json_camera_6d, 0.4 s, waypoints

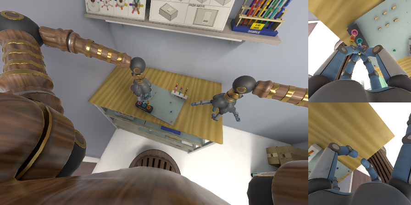R 403 72 701, 0 54 84, -40 77 -50, 18, tips 0 -19 163, 146 0 157, 0 19 163, -146 0 158. L -83 -36 757, 0 53 85, 24 -82 52, 8, tips 0 13 178, 13 0 178, 0 -14 178, -14 0 178. Base. Camera 1620, 0 -54 -84
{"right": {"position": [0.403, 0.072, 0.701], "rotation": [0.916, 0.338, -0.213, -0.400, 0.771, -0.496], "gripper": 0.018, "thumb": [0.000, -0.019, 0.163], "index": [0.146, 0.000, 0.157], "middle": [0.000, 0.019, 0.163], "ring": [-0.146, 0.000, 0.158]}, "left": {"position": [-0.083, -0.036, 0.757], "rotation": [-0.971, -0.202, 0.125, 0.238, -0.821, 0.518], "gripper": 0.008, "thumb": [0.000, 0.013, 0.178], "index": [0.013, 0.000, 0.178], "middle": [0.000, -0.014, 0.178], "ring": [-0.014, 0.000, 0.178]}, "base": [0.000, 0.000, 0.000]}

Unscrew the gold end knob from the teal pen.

{"right": {"position": [0.403, 0.072, 0.701], "rotation": [0.916, 0.338, -0.215, -0.400, 0.771, -0.496], "gripper": 0.018, "thumb": [0.000, -0.019, 0.163], "index": [0.146, 0.000, 0.157], "middle": [0.000, 0.019, 0.163], "ring": [-0.145, 0.000, 0.158]}, "left": {"position": [-0.083, -0.035, 0.758], "rotation": [-0.872, 0.411, -0.266, -0.490, -0.741, 0.459], "gripper": 0.000, "thumb": [0.000, 0.011, 0.176], "index": [0.008, -0.001, 0.175], "middle": [0.000, -0.009, 0.175], "ring": [-0.009, 0.000, 0.175]}, "base": [0.000, 0.000, 0.000]}
